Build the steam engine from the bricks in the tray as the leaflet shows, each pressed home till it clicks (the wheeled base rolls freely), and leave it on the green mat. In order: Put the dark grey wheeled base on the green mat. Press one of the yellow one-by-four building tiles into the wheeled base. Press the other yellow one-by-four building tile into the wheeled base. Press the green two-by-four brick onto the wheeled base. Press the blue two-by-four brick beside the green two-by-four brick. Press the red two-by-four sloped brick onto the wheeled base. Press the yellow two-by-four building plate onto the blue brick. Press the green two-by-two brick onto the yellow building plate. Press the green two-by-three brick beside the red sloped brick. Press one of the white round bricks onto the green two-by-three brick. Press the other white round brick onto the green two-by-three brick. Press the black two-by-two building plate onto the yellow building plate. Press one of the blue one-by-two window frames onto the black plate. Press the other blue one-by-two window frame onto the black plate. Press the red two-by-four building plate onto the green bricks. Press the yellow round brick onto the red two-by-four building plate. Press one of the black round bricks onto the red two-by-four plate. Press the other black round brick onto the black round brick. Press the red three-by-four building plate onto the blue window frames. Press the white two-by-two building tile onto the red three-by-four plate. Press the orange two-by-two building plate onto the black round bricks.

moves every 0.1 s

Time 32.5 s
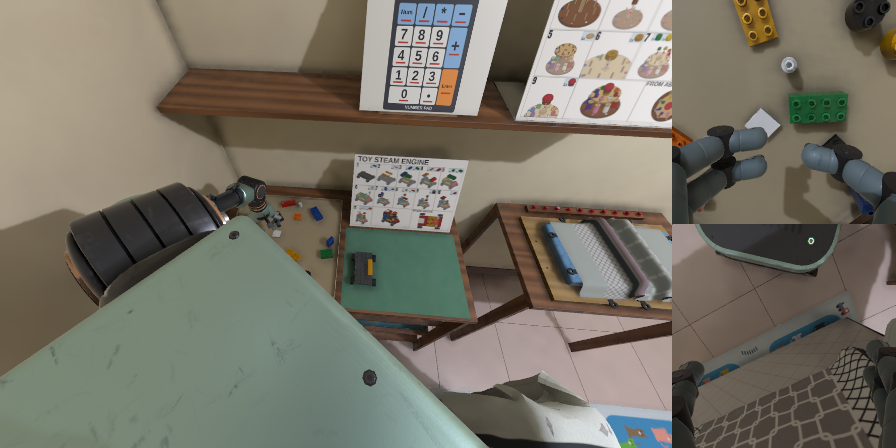C556 R570746186500600500548500587126t500425646i512574647m488574647e537619163 L435700383500600500416500446024t500521630i512480631m488480631e416600317 E544556

hold
L501499499
hold
hold
L501498499
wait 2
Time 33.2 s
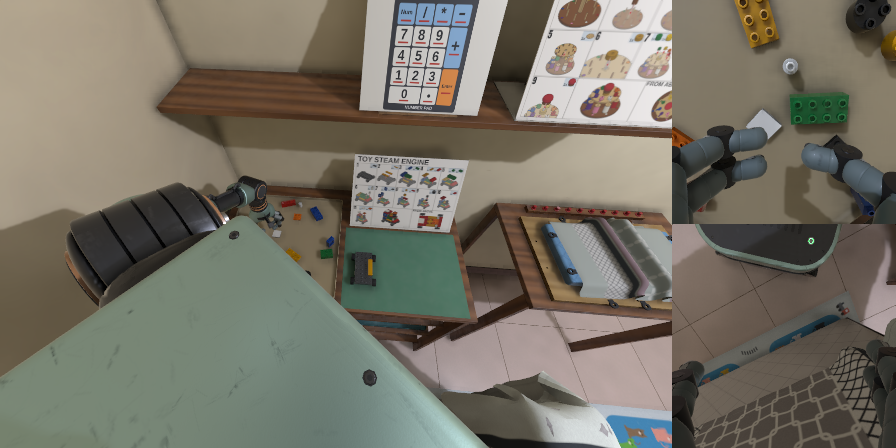C556 R570746186500600500548500587126t500425646i512574647m488574647e537619163 L436699383500600500416500446024t500521630i512480631m488480631e416600317 E544556

B497498503
B487491511
L500499498 B475481521
B463472531
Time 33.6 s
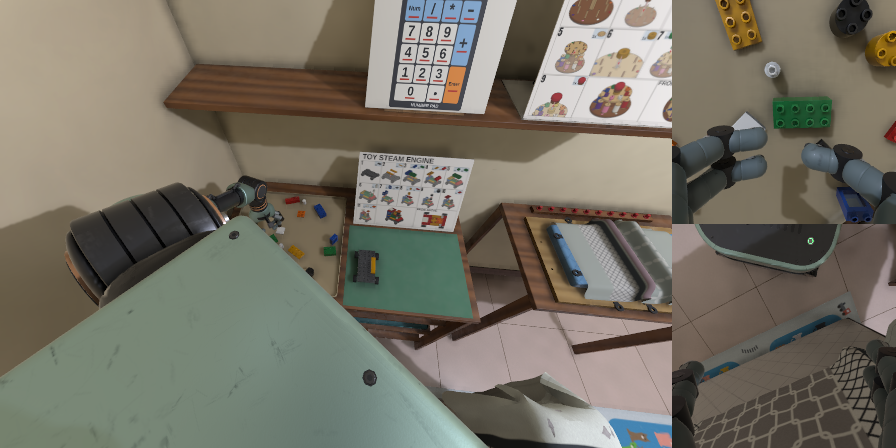C556 R569745184500600499548501587126t500425646i512574647m488574647e536619159 L436700381500600500416500446024t500521630i512480631m488480631e415600314 E544556

B457466537
B455465539
B459468536
B467475529
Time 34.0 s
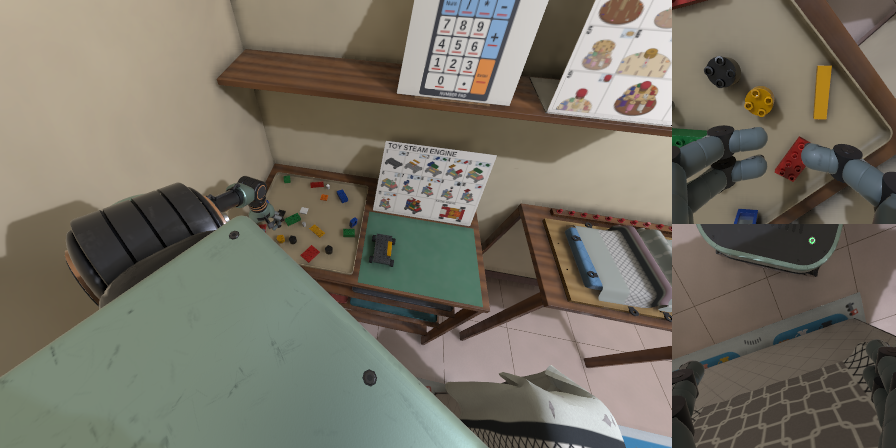C555 R570746187501600500548499587126t500425646i512574647m488574647e538619165 L436699384500600501416501446024t500521630i512480631m488480631e417600320 E544556

B480485518
hold
hold
hold
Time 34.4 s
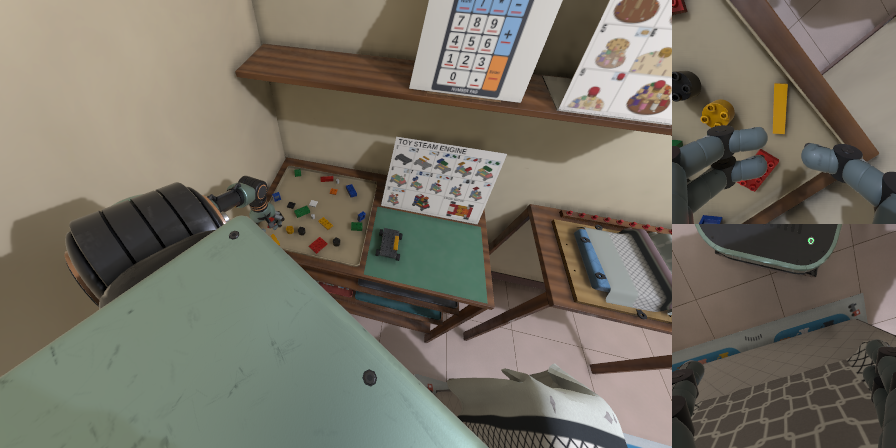C556 R570746187500600500548500587126t500425646i512574647m488574647e537619164 L436699384500600501416501446024t500521630i512480631m488480631e417600319 E544556

hold
hold
hold
hold
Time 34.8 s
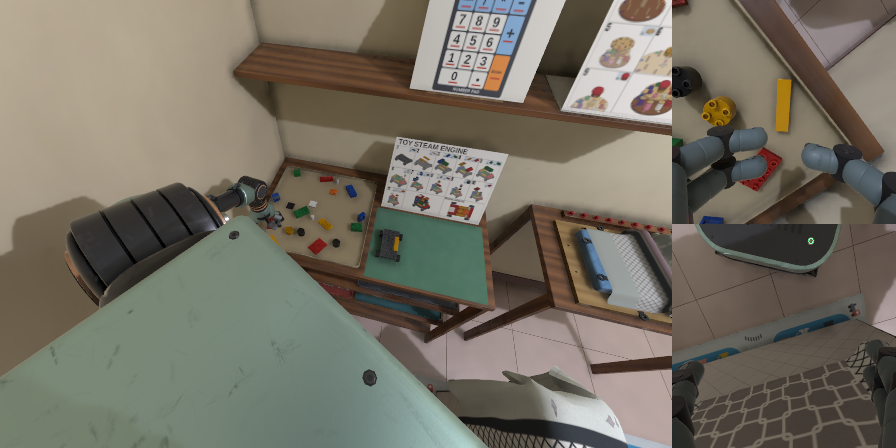C556 R570746186500600500548500587126t500425646i512574647m488574647e537619162 L436700383500600500416500446024t500521630i512480631m488480631e416600317 E544556

hold
hold
hold
Lt500504504i500496504m500495504
